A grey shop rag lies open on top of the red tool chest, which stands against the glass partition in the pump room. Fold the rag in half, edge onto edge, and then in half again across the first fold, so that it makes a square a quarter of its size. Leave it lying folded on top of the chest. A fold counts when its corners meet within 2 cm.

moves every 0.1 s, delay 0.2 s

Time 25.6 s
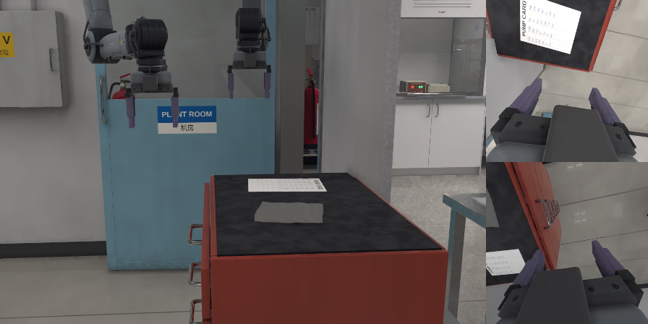C511 R445538553501600500400501493094e396489628 L503526618500600500400500492094e508481708

hold
B500500496
B500500485
B500500470
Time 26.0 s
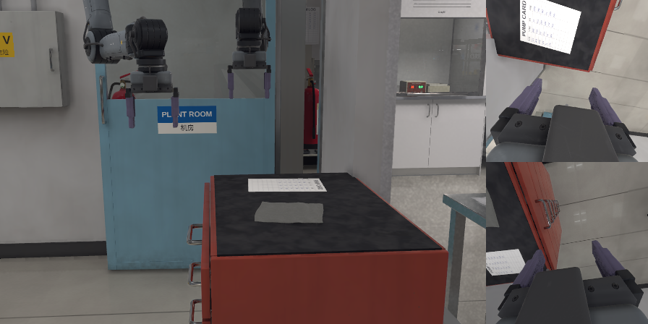C511 R445538553501600500400501493094e396489628 L503526618500600500400500493094e508481708

B500500456
B500500444
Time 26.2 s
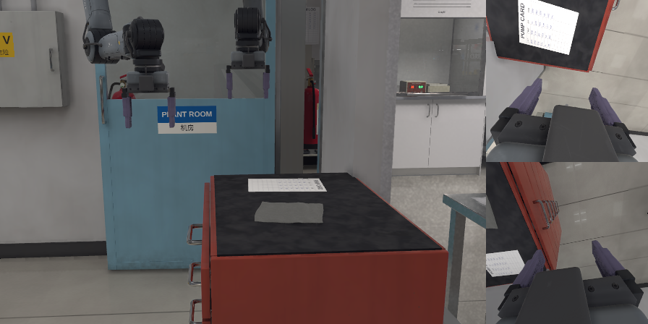C511 R441538553501600500400501496094e395489629 L502526616500600500400500496094e509481707

B500500436
B500500431
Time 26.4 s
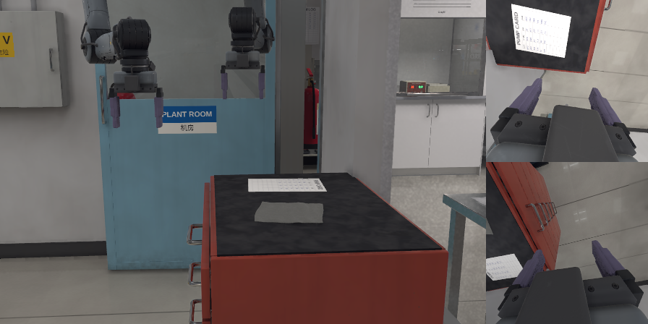C511 R433538553501600500400501503094e392489632 L498526612500600500400500503094e511481702

B500500429
B500500432
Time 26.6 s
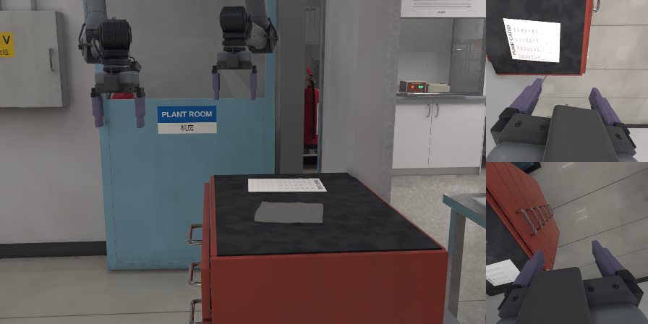C511 R421538554501600500401501514094e389489637 L491526606500600500401500513094e514481695

B500500437
B500500445
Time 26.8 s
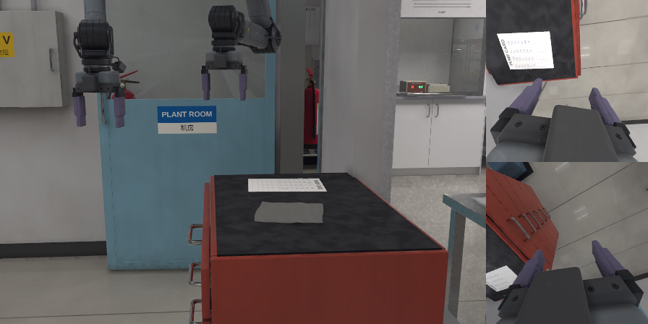C511 R408538557501600500403501524094e386489643 L484526601500600500403500524094e517481687

B500500456
B500500470
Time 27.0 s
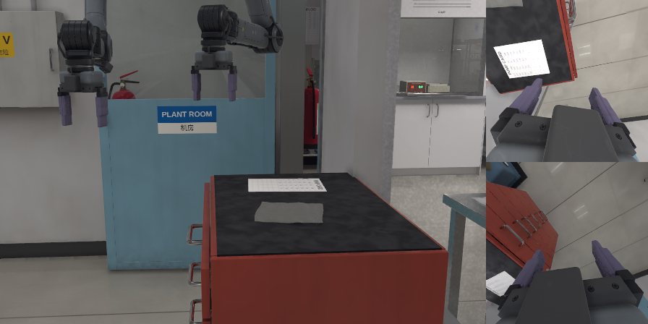C511 R398538561501600500406501534094e384489649 L478526597500600500406500533094e518481679

B500500485
hold
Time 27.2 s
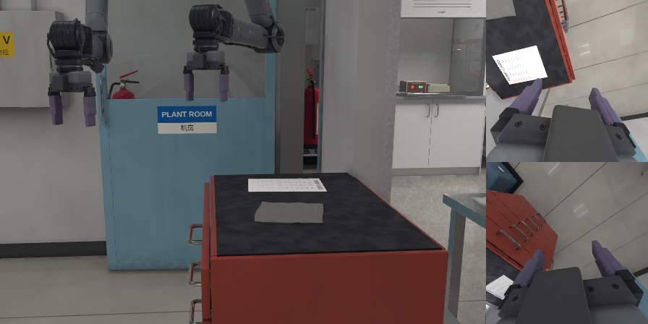C511 R391538563501600500408501539094e383489653 L473526595500600500408500539094e519481673

hold
hold
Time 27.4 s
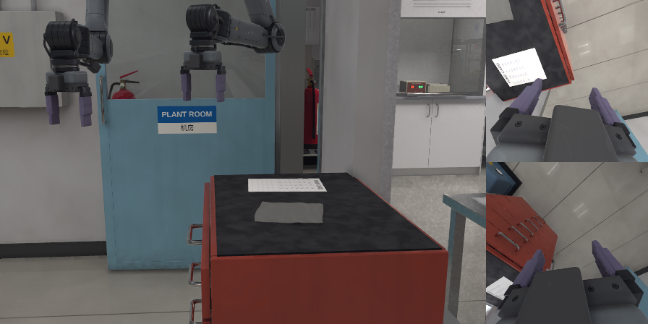C511 R389538564501600500409501541094e382489655 L472526594500600500409500541094e519481671

hold
hold
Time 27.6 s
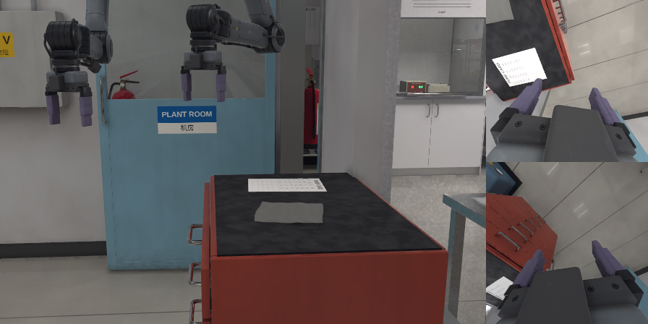C511 R390538564500600500409501541094e382489654 L472526595500600500409500540094e519481671

R500502500 L500503500
R500509500e500509500 L500509500e500509500
R500517500e500518500 L500517500e500518500
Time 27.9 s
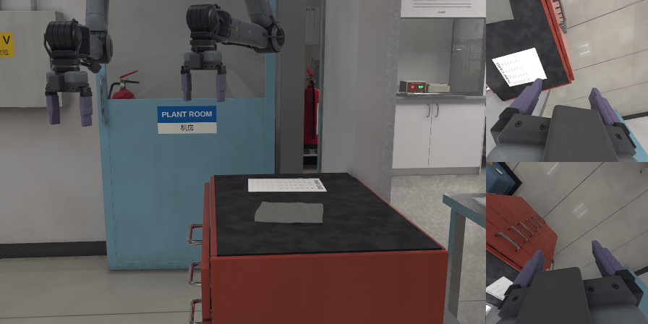C511 R390539564500600500409501541094e382489654 L472526595500600500409500540094e519481672

R500523501e500522500 L500523500e500522500
R500525500e500521500 L500525500e500521501
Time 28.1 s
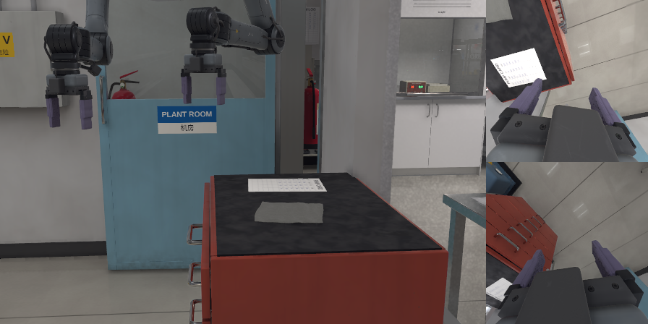C511 R390542564500600500409500541094e382490654 L472529595500600500409500540094e519482672

R500525500e501521500 L500524500e500520501
R500521500e501520500 L500521500e500520500
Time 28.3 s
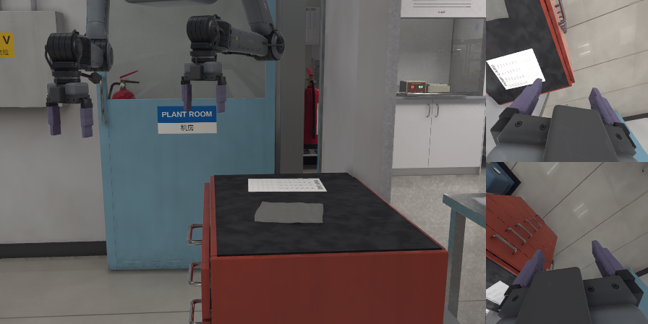C511 R390547564500600500409501541094e382495654 L472535594500600500409500540094e519487672

R500519500e500520500 L500519500e500520500
R500518500e500520500 L500518500e500520500
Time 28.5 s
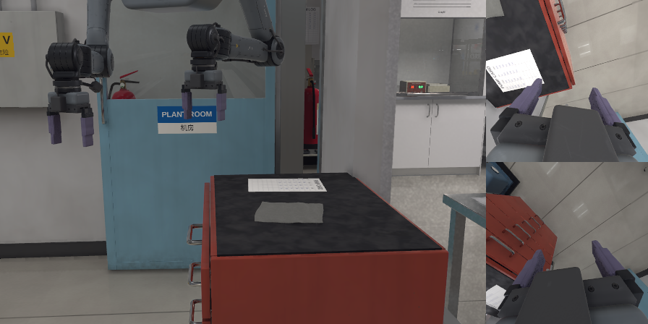C511 R390552564500600500409500541094e382500655 L472540595500600500409500540094e519492672

R500514500e500520500 L500514500e501520499
R500507500e500513499 Le501513499
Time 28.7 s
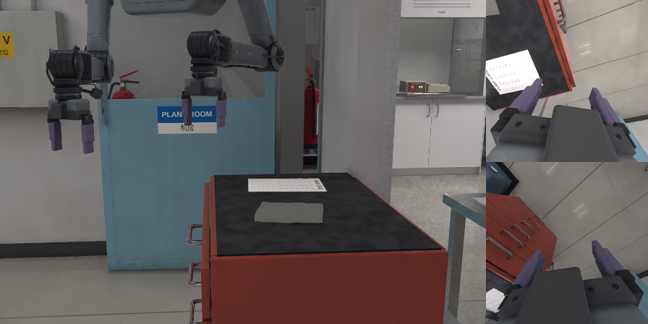C511 R390557564500600500409501541094e382504655 L472544595500600500409500540094e519496672

L500501500
hold
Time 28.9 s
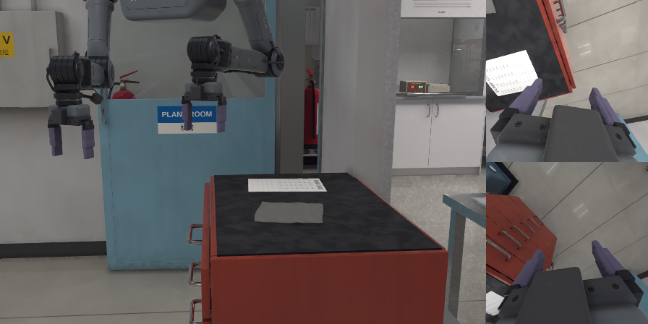C511 R390559564500600500409500541094e382508655 L472547595500600500409500540094e519501672

hold
hold
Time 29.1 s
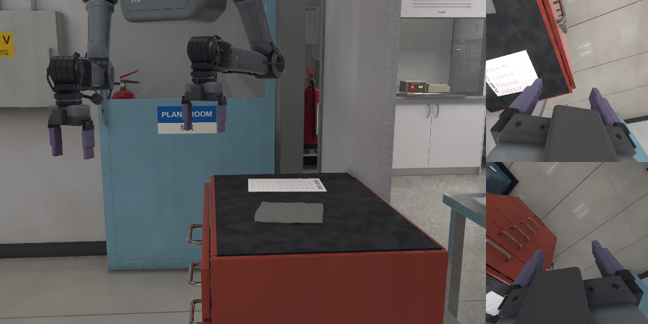C511 R390559564500600500409501541094e382510655 L472547595500600500409500540094e519502671

L504505493500493500460
L509510485500485500460
L516513473500479500460
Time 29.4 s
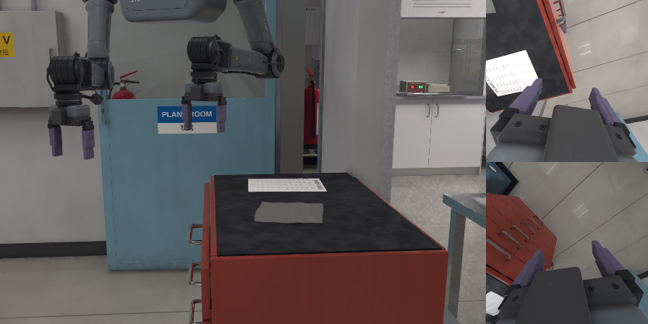C511 R390559564500600500409501541094e382509655 L472547595500600500409500540094e519502671

L523516463500475499500
L525516458500475499460
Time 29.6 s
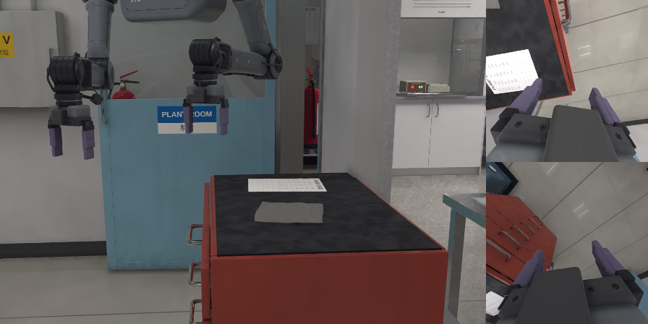C511 R390559564500600500409501541094e382509655 L474549591500600500405500530094e516503671

L526514457500477499460
L526513457500479500463
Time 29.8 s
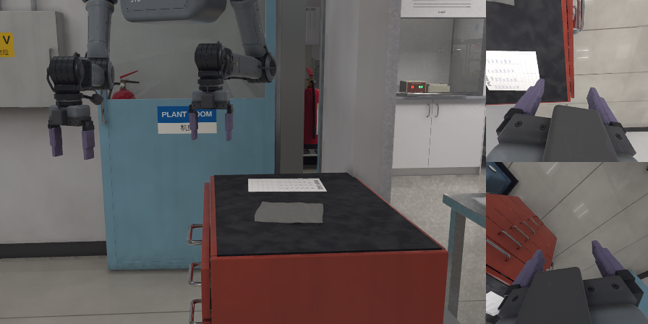C511 R390559564500600500409500541094e382509655 L479553584500600501401500511078e511506667

L526513457500480500500
L526512457500480499500
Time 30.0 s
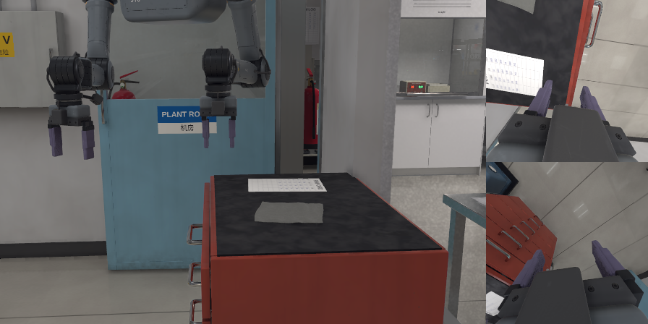C511 R390559564500600500409501541094e382509655 L485556574501600501400501493049e506510661

L527511457500481498500
L527510457499481499500
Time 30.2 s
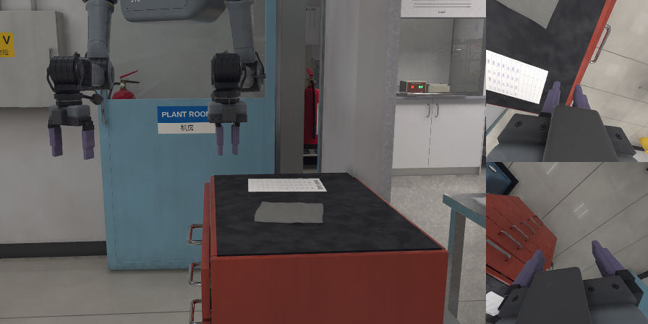C511 R390559564500600500409500541094e382509655 L490559565500600501402500478027e501512653

L527510457499481499500
R500500500 L527511456500481499500
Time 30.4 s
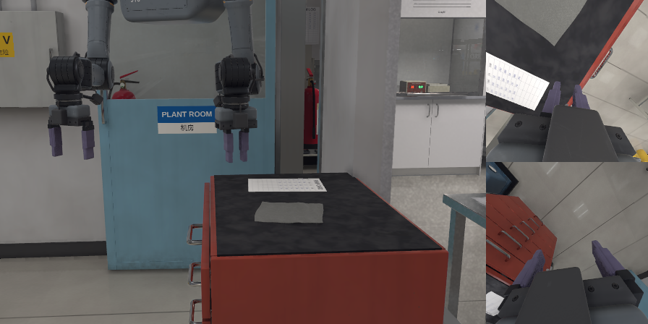C511 R390559564500600500409501541094e382509655 L497561555501600502407501463027e500514643

L527510456500481500500
L526510457499480500500
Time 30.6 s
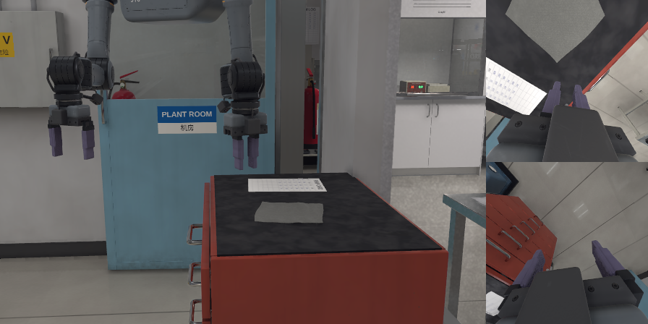C511 R390559564500600500409500541094e382509655 L502564546501600502413501450027e499514634

L526511458500479499500
L526511457500477499500
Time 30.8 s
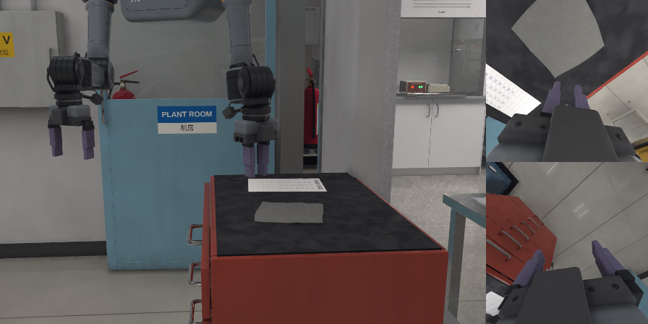C511 R390559564500600500409501541094e382509655 L509566536500600502422502438027e499514623

L526510457499474499500
L523510461500471499500
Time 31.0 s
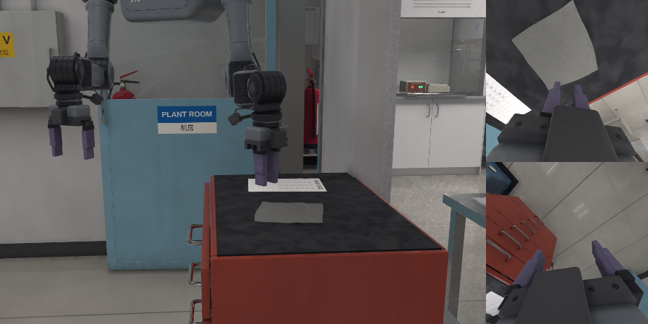C511 R390559564500600500409500541094e382509655 L514569527500600503433502426027e498512613

L520510468500470499500
L512507480500475499500
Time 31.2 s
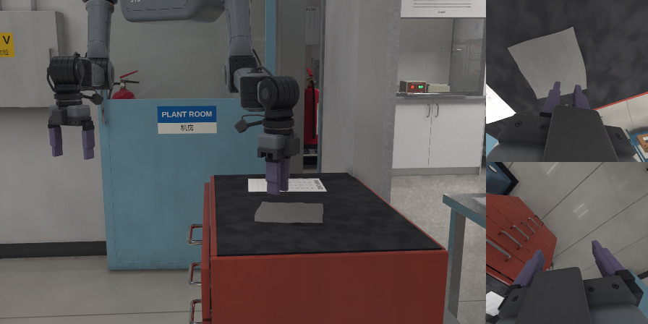C511 R390559564500600500409501541094e382509655 L520571517500600502449502414027e498508601

L505505492500482499500
L501503499499491499500
